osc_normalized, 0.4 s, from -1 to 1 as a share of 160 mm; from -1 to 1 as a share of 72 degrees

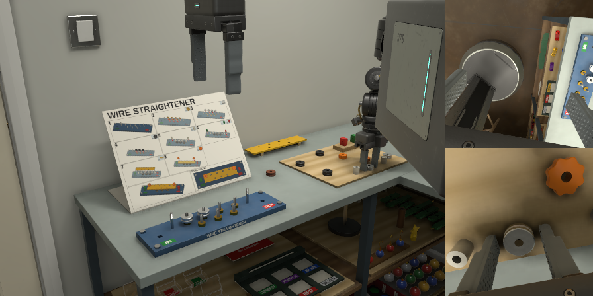R 17 -590 22, 0 0 -100, -79 -62 0, 46. L 457 107 443, 0 0 -100, 50 -87 0, 110. Base. Camera 396 734 554, 8 -94 -33, -100 -7 -3

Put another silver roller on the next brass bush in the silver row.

[-0.001, -0.002, 0.004, 0.000, 0.000, 0.000, 0.63, 0.000, 0.000, 0.000, 0.000, 0.000, 0.000, -1.00, 0.000, 0.000, 0.000]
